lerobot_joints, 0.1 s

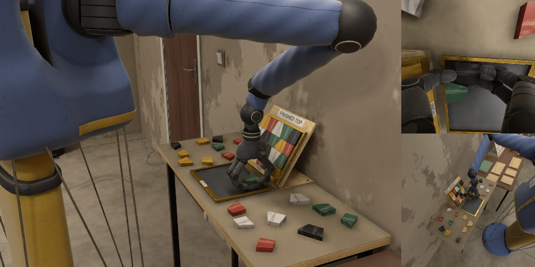R joints 84 50 -122 122 -60 -22 -3, 529 -282 22, 0 0 -100, -94 34 0, 44, tips 0 -35 159, 15 32 160, -15 32 160. Torso joints 843. Base. Camera -412 -1162 669, 60 73 -33, 76 -64 -4
{"j1.pos": 84.3, "j2.pos": 50.1, "j3.pos": -121.9, "j4.pos": 121.6, "j5.pos": -60.0, "j6.pos": -21.5, "j7.pos": -3.4, "grip.pos": 29, "thumb_x.pos": 0.0, "thumb_y.pos": -34.8, "thumb_z.pos": 159.1, "index_x.pos": 15.2, "index_y.pos": 31.9, "index_z.pos": 160.2, "middle_x.pos": -15.2, "middle_y.pos": 32.0, "middle_z.pos": 160.2, "t1.pos": 843.0, "forward.pos": 0.0, "left.pos": 0.0, "turn_left.pos": 0.0}

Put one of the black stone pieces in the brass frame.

{"j1.pos": 84.2, "j2.pos": 50.1, "j3.pos": -121.8, "j4.pos": 121.6, "j5.pos": -59.9, "j6.pos": -21.6, "j7.pos": -3.4, "grip.pos": 19, "thumb_x.pos": 0.0, "thumb_y.pos": -23.9, "thumb_z.pos": 154.5, "index_x.pos": 15.2, "index_y.pos": 23.6, "index_z.pos": 157.5, "middle_x.pos": -15.2, "middle_y.pos": 23.6, "middle_z.pos": 157.6, "t1.pos": 843.0, "forward.pos": 0.0, "left.pos": 0.0, "turn_left.pos": 0.0}
